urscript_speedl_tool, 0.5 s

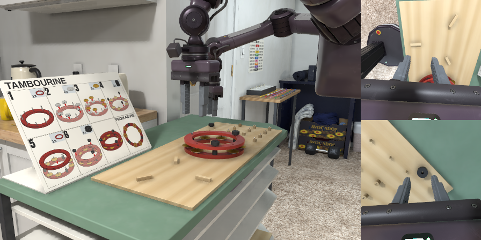R 139 260 1319, 1 100 0, -32 0 95, 40. L 34 138 735, 0 100 0, -78 0 62, 40. Base. Camera 334, 0 22 98, 100 0 0

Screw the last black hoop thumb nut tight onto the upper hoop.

speedl(in_tool([-0.002, 0.006, 0.037, 0.01, 0.01, 0.02]), a=5) # right
rq_move(162) # right
speedl(in_tool([0.000, 0.000, 0.000, 0.00, 0.00, 0.00]), a=5) # left
rq_move(163) # left
set_base([0.000, 0.000, 0.000])
